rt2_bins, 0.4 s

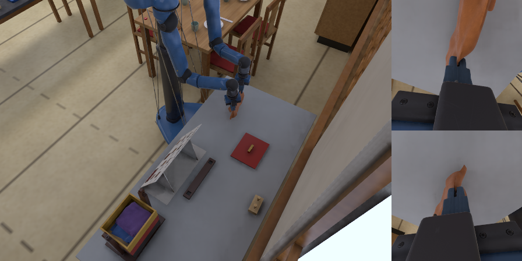R 497 -137 134, 7 12 -99, -71 -69 -14, 2. L 467 24 134, 9 -10 -99, -96 -26 -6, 3. Base. Camera 957 -1233 1531, -33 48 -82, 83 56 0

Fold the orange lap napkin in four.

0 132 135 152 138 124 93 255 137 138 152 126 117 119 255 128 128 128
